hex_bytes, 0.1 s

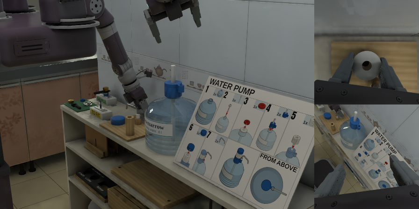R 47 131 1012, 22 73 64, 93 -36 8, 94. L -53 542 1566, 37 91 17, 44 -1 -90, 52. Base. Camera 583, 0 31 95, 100 1 0

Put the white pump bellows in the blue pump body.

80080080080080080000084581876A8008008007B2800800800
